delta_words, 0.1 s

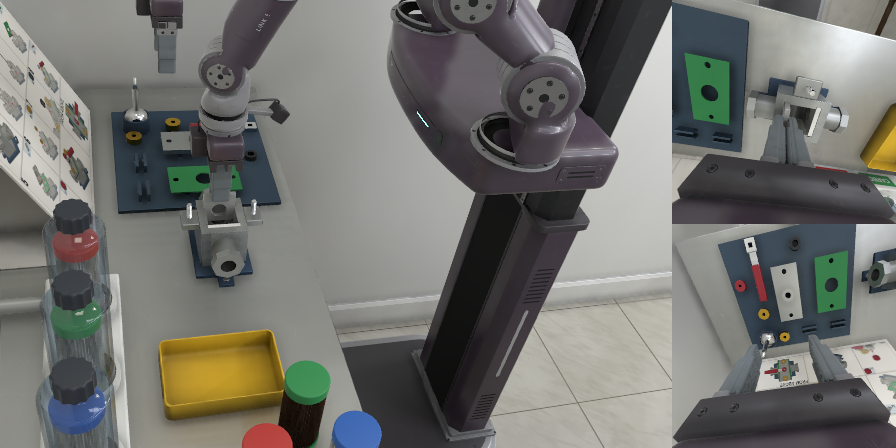R -204 651 1153, -1 100 0, 25 0 -97, 66. L -77 739 909, 0 100 0, 27 0 -96, 6. Base. Camera 1698, 9 65 76, 99 -14 0

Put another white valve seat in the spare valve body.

R right 0 L down 6 tipaway 0 close 6 B500500500
